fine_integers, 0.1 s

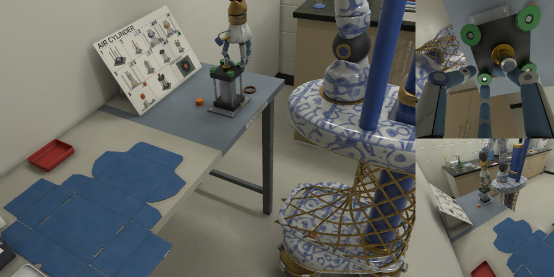R 401 102 983, -1 0 -100, 73 -68 -1, 33, tips 0 -24 147, 21 12 147, -21 13 147. Base. Camera -215 1106 1580, 49 -62 -61, -82 -56 -10
40052,10235,98300,-28757,-12535,62,3287,0,-2438,14671,2150,1170,14654,-2095,1259,14665,0,0,0

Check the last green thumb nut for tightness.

40061,10253,98341,-28753,-12548,48,2706,0,-1938,14671,1750,970,14654,-1695,959,14665,1,-16,-2
